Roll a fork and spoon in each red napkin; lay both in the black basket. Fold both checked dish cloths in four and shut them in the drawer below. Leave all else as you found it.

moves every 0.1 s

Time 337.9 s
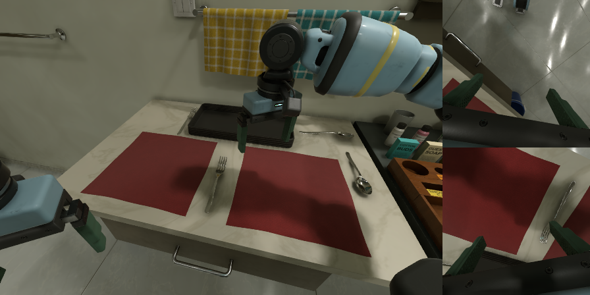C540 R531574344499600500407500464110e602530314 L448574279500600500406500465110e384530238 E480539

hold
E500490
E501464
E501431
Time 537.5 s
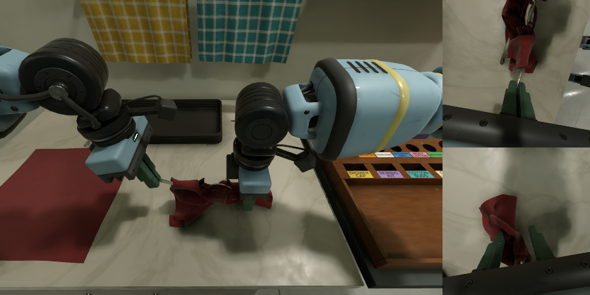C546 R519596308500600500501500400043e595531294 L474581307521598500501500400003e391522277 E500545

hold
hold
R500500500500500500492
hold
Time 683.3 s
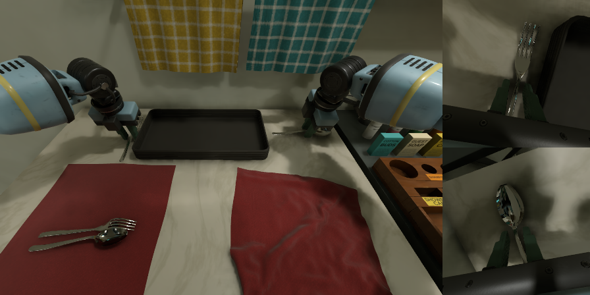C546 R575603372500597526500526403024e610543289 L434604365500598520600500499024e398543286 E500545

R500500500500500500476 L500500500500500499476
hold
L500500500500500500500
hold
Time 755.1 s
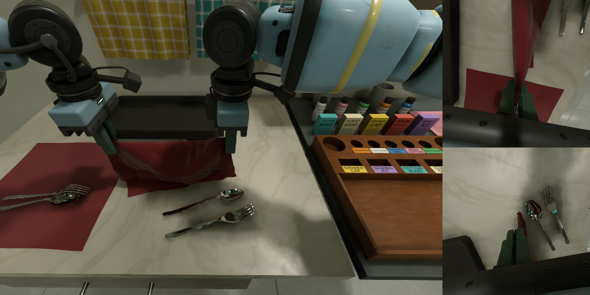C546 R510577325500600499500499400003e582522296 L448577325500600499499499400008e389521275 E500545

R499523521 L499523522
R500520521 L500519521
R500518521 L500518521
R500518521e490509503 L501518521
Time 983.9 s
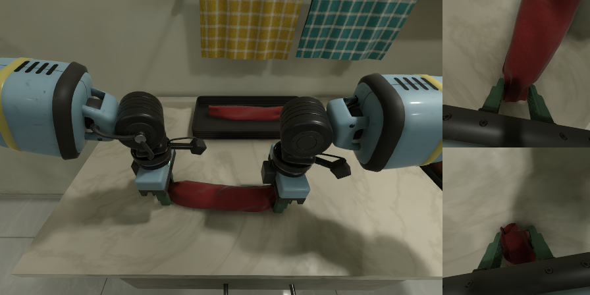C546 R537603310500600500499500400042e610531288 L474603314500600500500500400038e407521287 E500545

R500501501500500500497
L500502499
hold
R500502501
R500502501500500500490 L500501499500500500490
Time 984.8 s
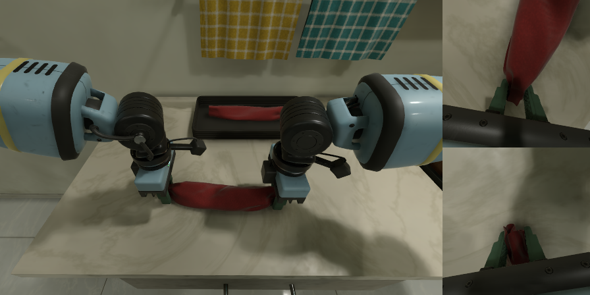C546 R537603310500600500499500400028e610531288 L474603313500600500500500400026e407521287 E500545

hold
R500502501500500500490 L500502500500500500490
R500502501500500500490
R500502501500500500490 L500501500500500500497
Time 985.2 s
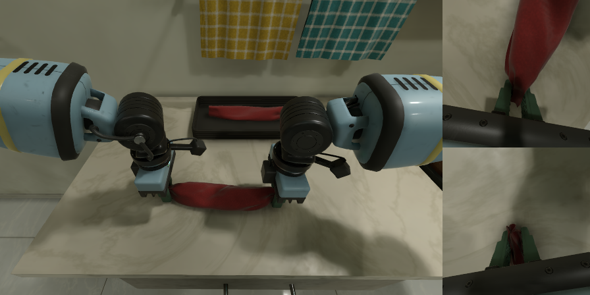C546 R537603310500600500499500400018e610531288 L474603313500600500500500400014e406521287 E500545

R500502501500500500497 L500502500
hold
hold
R500502501500500500492 L500502500500500500493
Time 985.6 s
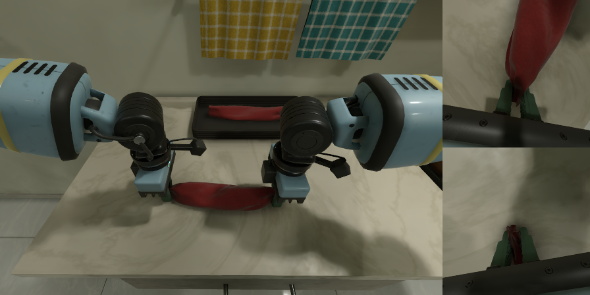C546 R537603310500600500499500400009e610531288 L474603313500600500500500400009e406521287 E500545

R500501501500500500492 L500502500500500500493
hold
R500502500
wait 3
R500501500
hold
hold
R500502500 L500501500
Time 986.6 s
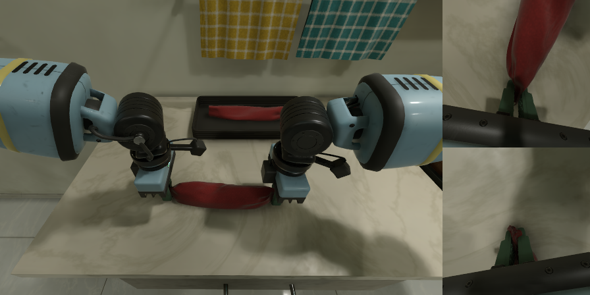C546 R537603310500600500499500400008e610531288 L474603313500600500500500400008e406521287 E500545

hold
hold
R500501500 L500502500
hold
hold
R500502500
hold
hold
hold
R500501500
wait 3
R500502500 L500501500
hold
L500502500
R500501500
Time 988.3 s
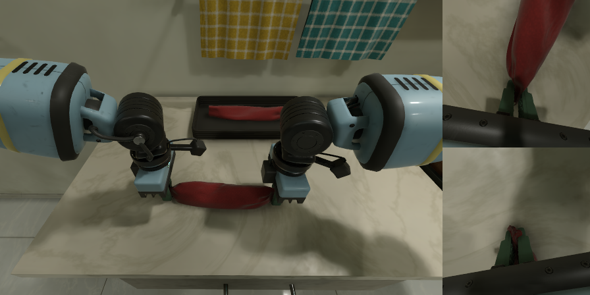C546 R537603310500600500499500400008e610531288 L474603313500600500500500400008e406521287 E500545

hold
hold
R500502500
hold
hold
hold
R500501500
hold
hold
L500501500
R500502500
L500502500
hold
R500501500
hold
hold
R500502500
hold
hold
hold
R500501500
hold
hold
R500502500 L500501500
hold
L500502500
R500501500
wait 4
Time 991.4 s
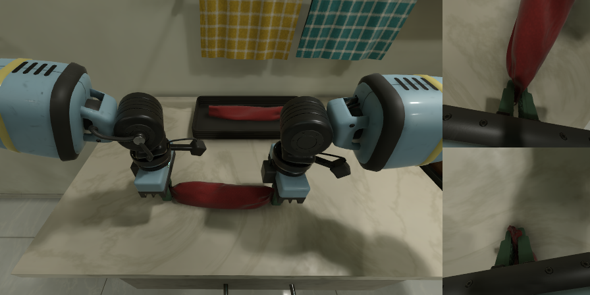C546 R537603310500600500499500400008e610531288 L474603313500600500500500400008e406521287 E500545

R500501500500500499503 L500501500500500500504
R500500500500499499495 L500500500499499500495
L500500500499499500495
L500500500500500500494
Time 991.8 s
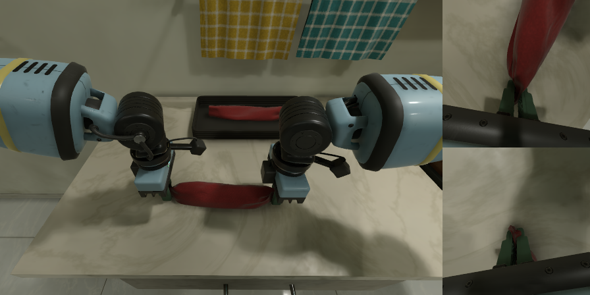C546 R537603310500600500500500400004e609531288 L474603313500600500501500400008e406521287 E500545

hold
hold
hold
hold
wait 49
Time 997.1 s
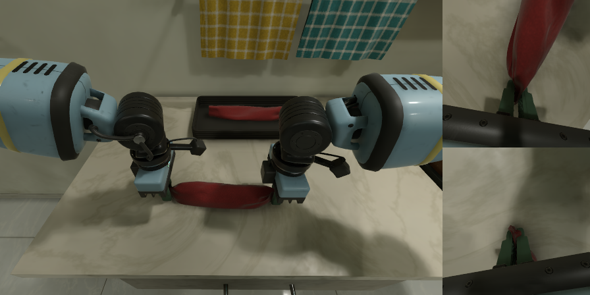C546 R537603310500600500500500400004e609531288 L474603313500600500500500400008e406521287 E500545

R501495501 L500496500
R501491501 L499492500
R500489501 L499489500
R499489501 L499489500
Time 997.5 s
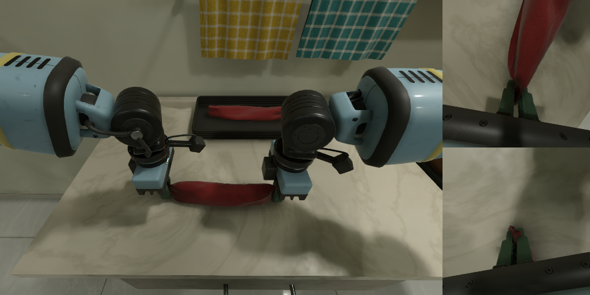C546 R537600310500600500500500400004e610530288 L474600313500600500500500400008e406520286 E500545

R500486501 L500486500
R500483501 L500483499
R500480501 L500481499
R500480501e501489497 L499481499
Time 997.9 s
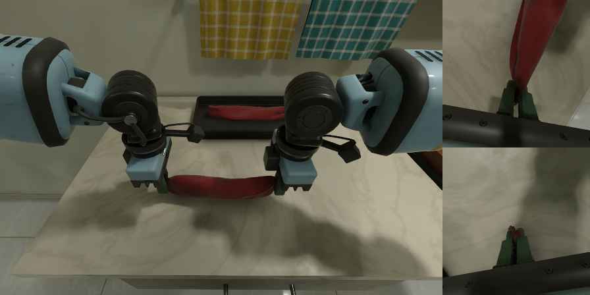C546 R537593311500600500500500400004e610527287 L474593312500600500500500400008e405517285 E500545

R501481502e499487497 L499481500
R501483502 L500483499
R500490500 L500489499
L500496500
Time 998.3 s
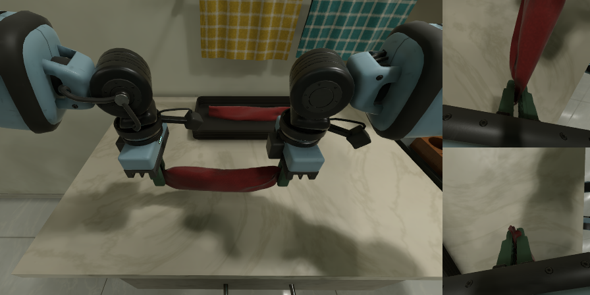C546 R537586311500600500500500400004e610523286 L474587312500600500500500400008e404514283 E500545

hold
R500500501
hold
hold
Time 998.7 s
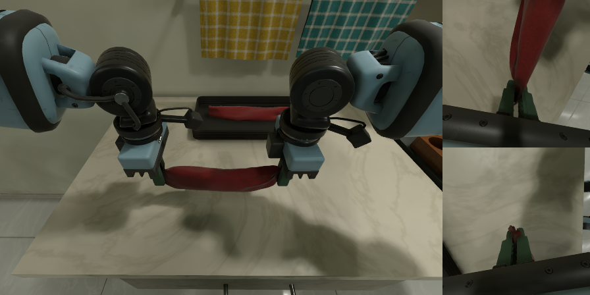C546 R537586311500600500500500400004e610523286 L474587312500600500500500400008e404514283 E500545

hold
B503497500
B509491500
L501500501 B516483500
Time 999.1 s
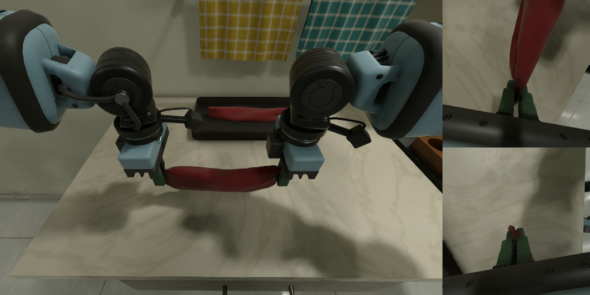C546 R537586311501600500500500400004e610523286 L474587313500600500500500400008e405515284 E500545

B523475500
B527471501
B529470501
B527471500
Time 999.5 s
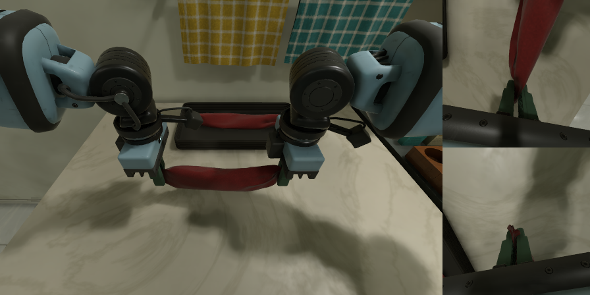C546 R537586311500600500500500400004e610523286 L474587312500600500500500400008e404514283 E500545

B524475500
B518481500
B511489500
hold
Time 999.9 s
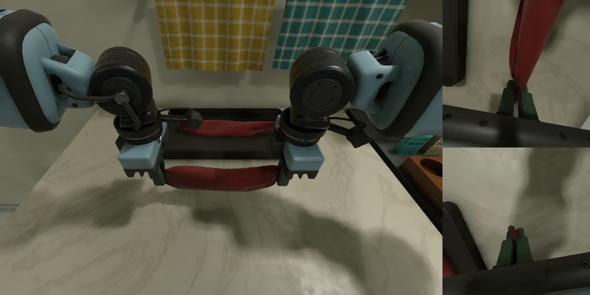C546 R537586311500600500500500400004e609523285 L474587312500600500500500400008e404514283 E500545

hold
hold
hold
hold
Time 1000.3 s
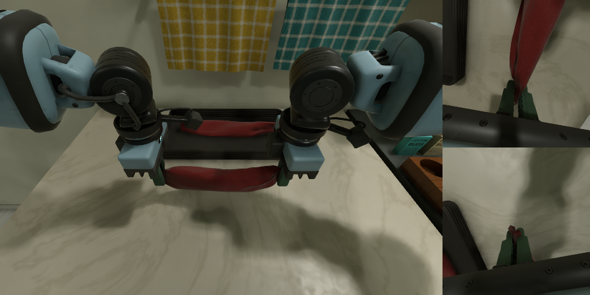C546 R537586311500600500500500400004e610523286 L474587312500600500500500400008e404514284 E500545

hold
hold
hold
hold
R504497516 L504497516
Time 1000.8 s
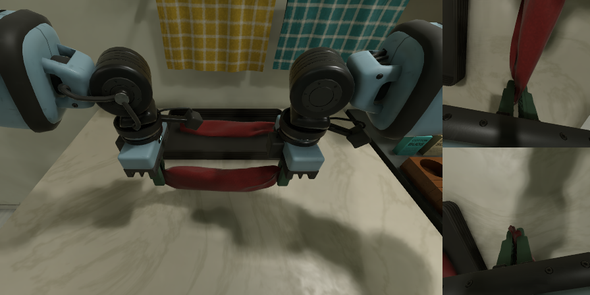C546 R537586312500600500500500400004e610523286 L474587313500600500500500400008e404514284 E500545

R507494532 L508494532
R509493539 L510493539500501500500
R509494538e492499504 L508493538
R506496538500501500500 L505496538
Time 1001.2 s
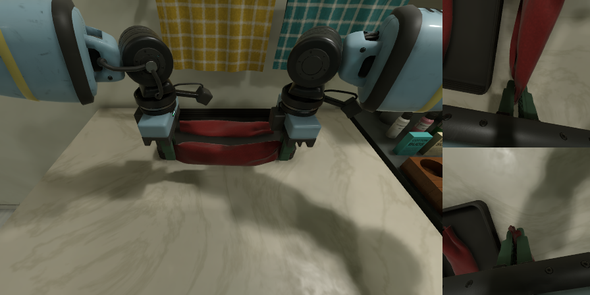C546 R541583329500600500500500400004e607524287 L478584330500600499500499400008e412516288 E500545

R502499539 L502499539
R500502540 L501501540e520507509
R500502539 L500502539e522507509
R500505530 L500505530
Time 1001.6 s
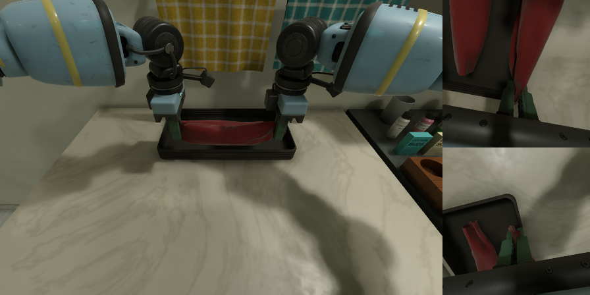C546 R541584345500600499499499400004e599526292 L478584346500600499500499400008e421520293 E500545

R500509520 L500508521
R500510515 L500510516
R500510514 L500511514
R500513509 L500513509
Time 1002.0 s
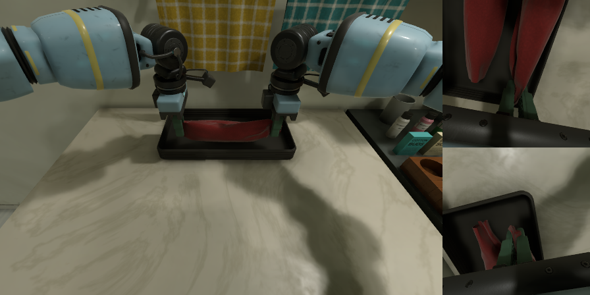C546 R541588352500600500499500400004e593530295 L478589353500600500500500400008e427524295 E500545

R500516503e499505501 L500515503
R500517499 L500517500
R499515499 L500516500
R500510500 L500509500
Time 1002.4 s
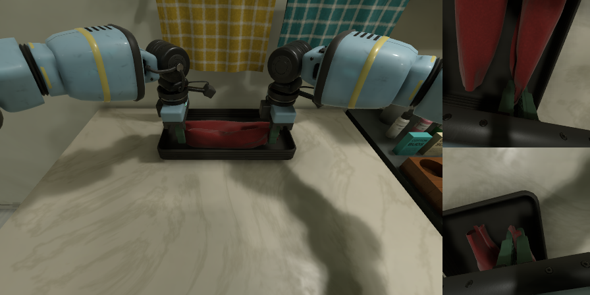C546 R541595352501600500499500400004e593533295 L478596353500600500500500400008e427528296 E500545

L500503500
hold
hold
R500500500 L500500500
R500502500499500500500 L500502500499500500500
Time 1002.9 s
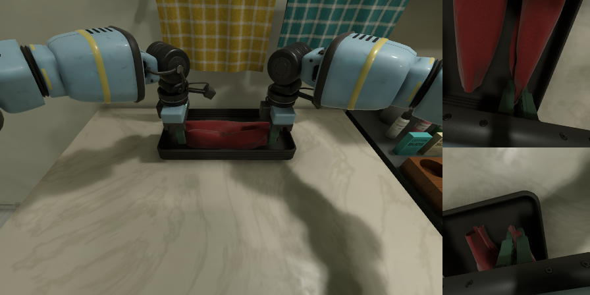C546 R541596352500600500499500400004e593533295 L478596353500600500500500400008e427528296 E500545

R499504501497500500500 L501504501497500500500
R499506501497500500500 L501505501497500500500
R500506501497500500500 L501505501497500500500
R500505500497500501500 L501505500497500500500
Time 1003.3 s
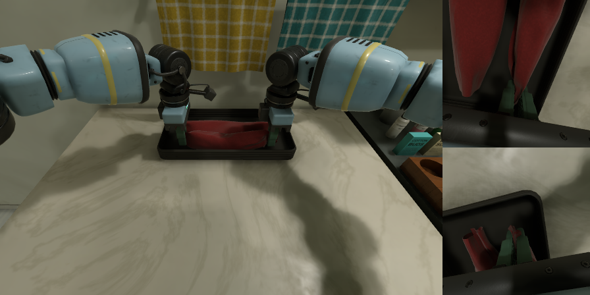C546 R541598353501600496499496400004e591535296 L478598354500600496500496400008e430531297 E500545

R499504501496500501500 L501505501496500500500
R499505502496499500500 L500505503496500500500
R500505503496499500500 L500504504497500500500
R501504503496500500500 L500504503497500500500
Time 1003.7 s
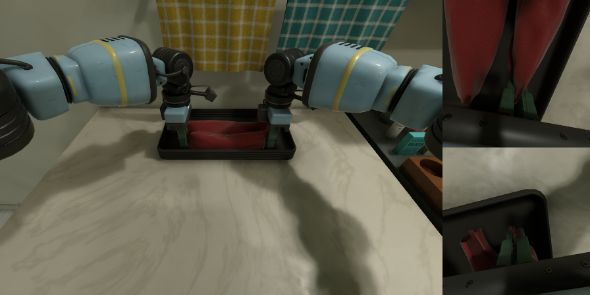C546 R541600353500600490500490400004e587538297 L478600355500600490500490400008e433534298 E500545

R500503502 L500503502497500500500
hold
hold
R500499500
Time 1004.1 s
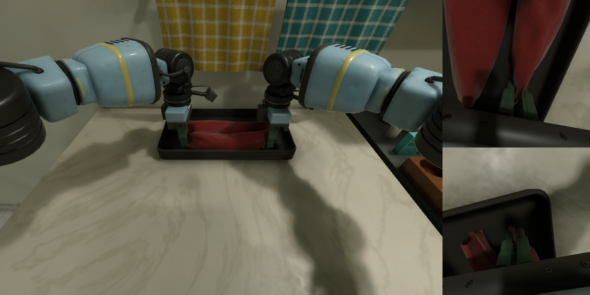C546 R541601354500599488500488401004e586539298 L478601355500599488499488401008e436535299 E500545

hold
hold
R500500500500500500510
R500499500500500500518 L500499500500500500514
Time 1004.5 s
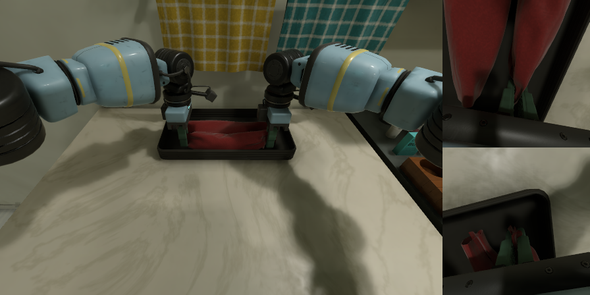C546 R541601354500599488500488401013e586539298 L478601355500599488500488401009e435535299 E500545

hold
R500499500500500500512 L500498500500500500517
R500498500 L500498500
R500497500500500500510 L500497500501500500510
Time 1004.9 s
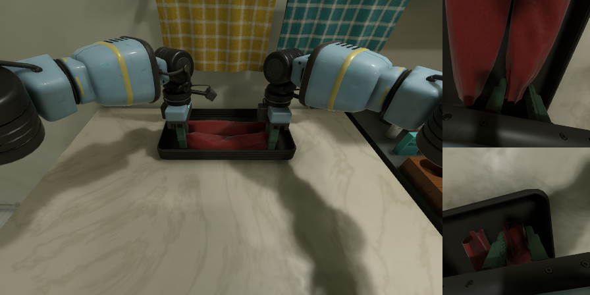C546 R541600354500599488500488401039e586538298 L478600355500599488500488401039e435535298 E500545

R500497500501500500500 L500497500
R500496500 L500496500502500500500
R500491500502500500500 L500491500502500500500
R500486500503500500500 L500486499503500500500
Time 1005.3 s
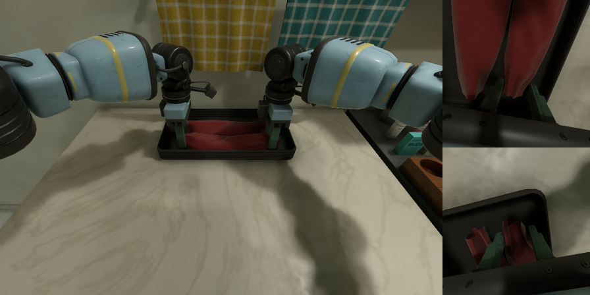C546 R541597354500600491500491400042e587537297 L478597355500600491500491400042e434533298 E500545

R500483499503500500500e507487496 L500483499503500500500
R500483499503500500500e504486498 L500483499503500499500
R500483500503500500500 L500483499503500499500
R501483498504500500500 L499483498503500500500
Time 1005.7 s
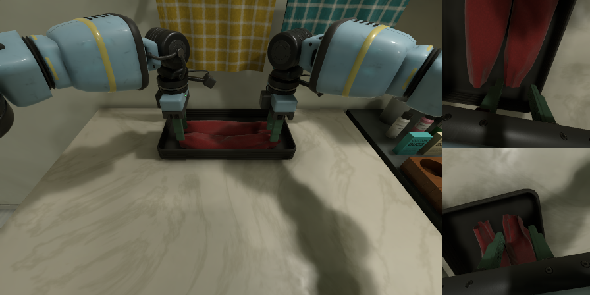C546 R541589354500600496500496400042e589531296 L478590355500600496499496400042e431528297 E500545

R506481487506500500500 L494481487505500501500
R511479475508500500497 L488479474508500500497e462473484
R513477469509500500500 L484478467509500500500
R513478469508500500500 L484479466508500500500
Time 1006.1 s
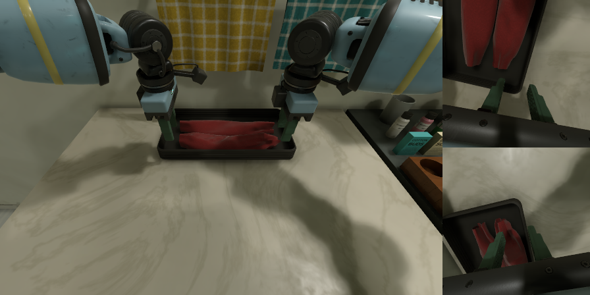C546 R545580343500600508500508400039e603525290 L473580344500600508499508400039e417518291 E500545

R514483468507500500500e533485478 L483483467508500500500
R515488467507500500500 L481487467507500500500
R515489466507500499500 L480489465506500500500
R515489465506500499496 L481490465506500500497e465502478
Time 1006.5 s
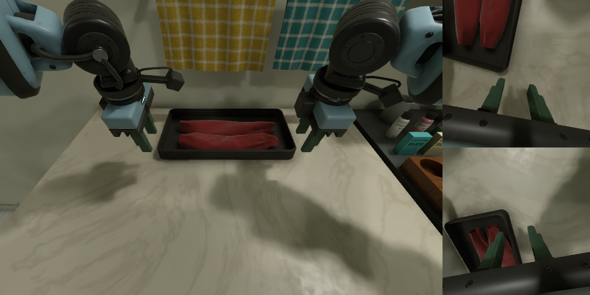C546 R552574329500598520500520402039e617520280 L465575329500598519499519402036e401512280 E500545

R515489465506500500500 L481489466506500500500e465512480
R514490469506500500500 L481490469505500500500e469516482
R509494481 L488494481503500500500e482511489
R503498494
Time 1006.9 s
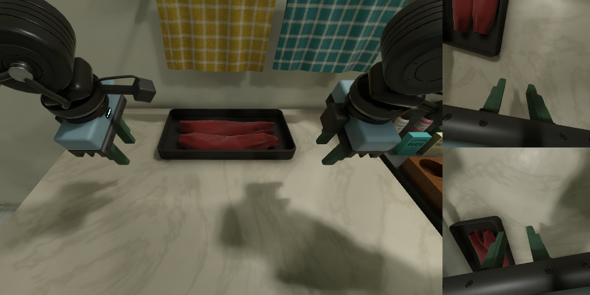C546 R557570318500596527500527404035e627519271 L459571318501596526499526404036e388517273 E500545

hold
L500501501
E500498
E500481
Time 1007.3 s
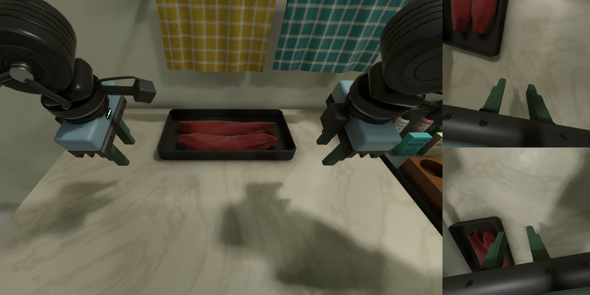C545 R557571318500597526500526403035e627519271 L459571318501597526499526403036e388517272 E500545

E500452
R500500500 E500421
E500403
E500405
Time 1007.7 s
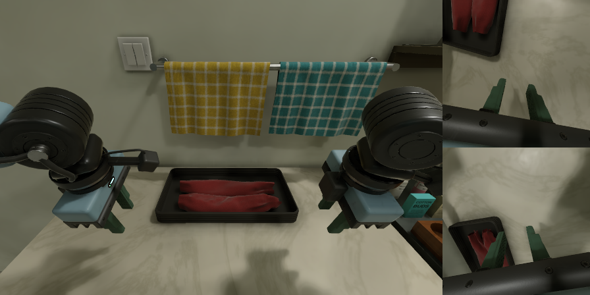C527 R556577316500597526500526403035e627525270 L459578316500597526500526403036e388523270 E500526

E500428
hold
hold
hold
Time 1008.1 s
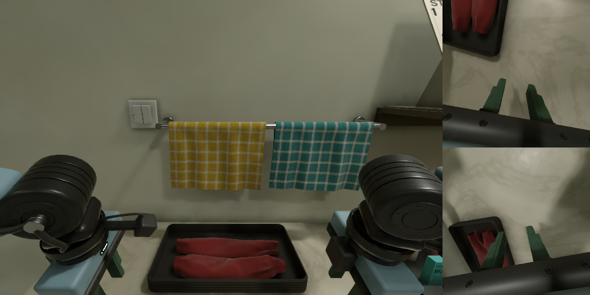C516 R556581316500597526501526403035e626529270 L458581316500597526500526403036e388527269 E500515

hold
hold
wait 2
R495486508503500500500 L503485508503499500500
R489472517506500500503 L506471516507499500503
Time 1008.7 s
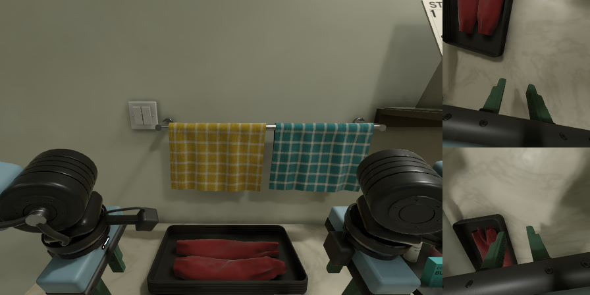C516 R554576319500596529501529404037e626528270 L459577318500596529501529404036e389526269 E500515

R487466520508500500500e487491508 L507466519508500500500e509494505
R488467519508500500500e487494509 L507467519507500501500e509500508
R488467519507500500500e487491507 L507467519507500500500e510497507
R488467520507500500503e485487506 L507466520508500500500
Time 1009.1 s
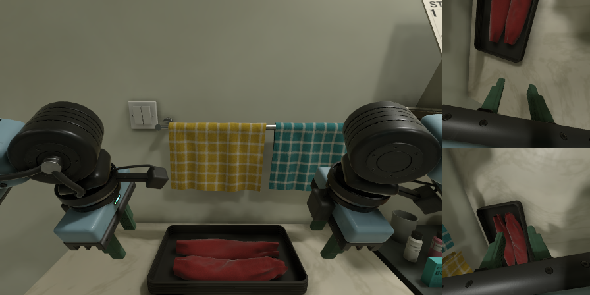C516 R549562327500592539501539408041e620524274 L462562327500592539501539408039e393524272 E500515

R488467520508500500500e485488506 L506466519508500500500
R488467519508500500500e485495509 L507466519508500500503
R488467519508500500500 L507466519508500500500e513495507
R488467520507500500500 L507465519507500500500e513497508
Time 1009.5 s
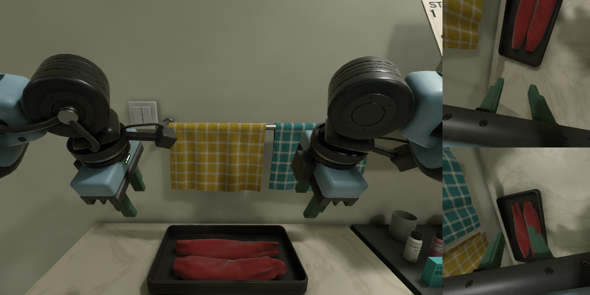C516 R543547336500587549501549413041e613520277 L465547335499587549501549413042e398519274 E500515

R488466520508500500500 L507466519507500500500
R488467519508500500504 L507467520508500500503
R489471522507500500500 L507471523507500500500
R490474527505500500500 L507474526506500500500
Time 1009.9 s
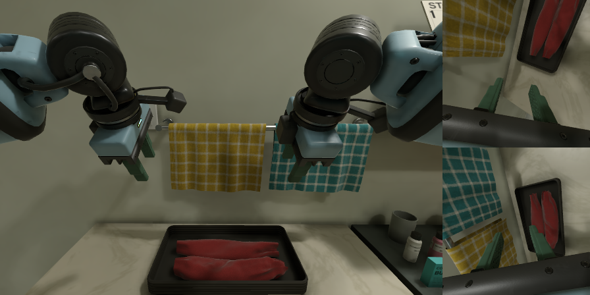C516 R538534345500582558501558418045e605515279 L468534345499582558501558418045e405516276 E500515

R491476530505500500500 L506476529506500500500
R492476529506500500500e478500510 L506476529505500500500
R492476527506500500500e478502510 L506476528505500500500
R492477528505500500503e476496506 L506476527506500500503
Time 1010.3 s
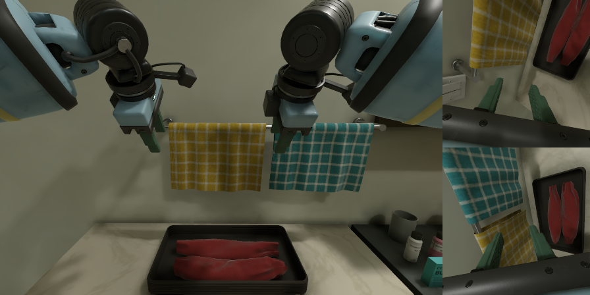C516 R534523357500577563501563423045e594513283 L470523357499577563501563423045e414512279 E500515

R491476528506500500500 L506476528506500500500
R491475528506500500504 L506475528506500500500
R491476529506500500500 L507475528506500500500
R492478527505500500500 L506477526505500500500
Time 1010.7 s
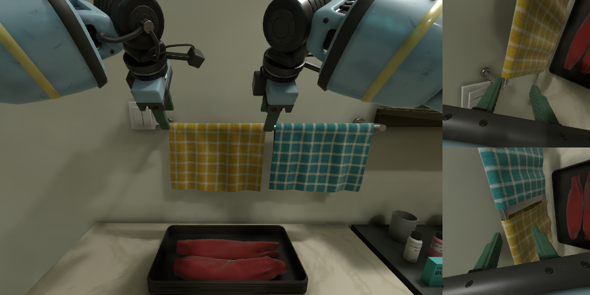C516 R531513370500572569501569428050e581510284 L473512369499572569501569428048e425509281 E500515

R495486516 L504487516503500500500
R499495505502500500500
L500499501
hold
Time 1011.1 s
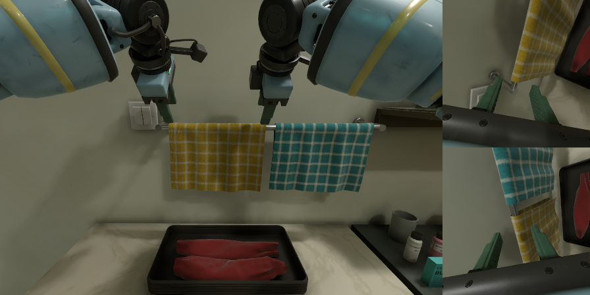C516 R530510373500571571501571429050e576510285 L473510372499571571501571429048e430509282 E500515

L500500500
R499501501500500500497 L500502501
R500507507498500500500 L500507506499500500500
R501513513496500500500 L501513513496500500497
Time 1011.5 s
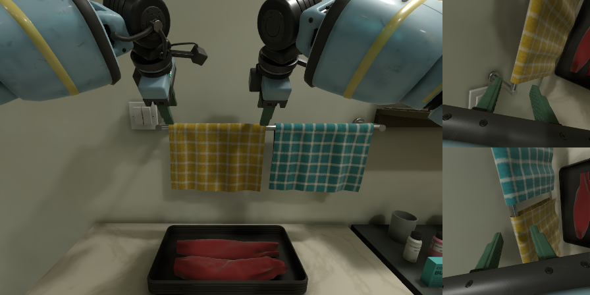C516 R530512375500572569501569428047e575510285 L473512374499572570501570428048e431509282 E500515

R502517517495500500500 L501516517495500500500
R501517517496500500500 L502516516496500500500
R500513513498500500500 L501513512
R500510510499500500497 L501511510
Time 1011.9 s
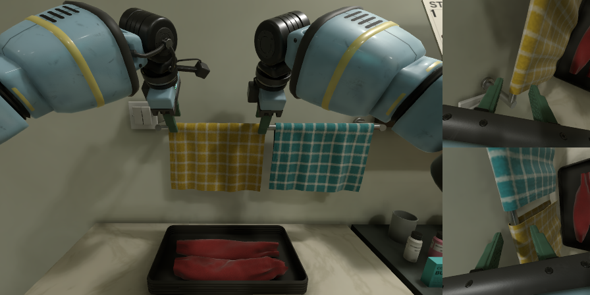C516 R530519381500575566501566425047e568514287 L474518380499575566501566425045e439512285 E500515

R501510509500500500500 L500509509500500500500
R500510509 L500510509
R500510509 L500510509
R500510508 L500509508
